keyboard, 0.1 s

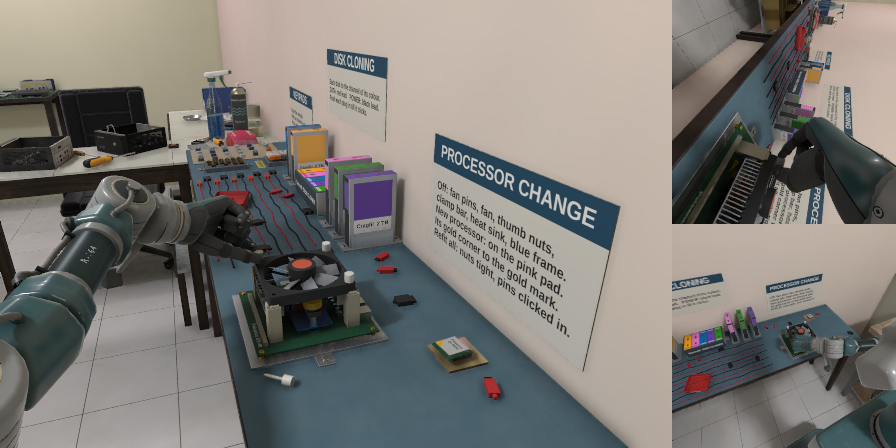R -129 334 685, 84 54 9, -11 0 99, 1, tips 15 34 124, 16 57 125, 7 44 68, -9 40 60, -20 40 54. Base. Camera 429, 0 38 92, 100 1 0

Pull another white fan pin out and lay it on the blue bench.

> r1 w1 x1 thumb 1 -1 0 middle 0 0 -2 ring -1 1 -2 little -1 0 -2
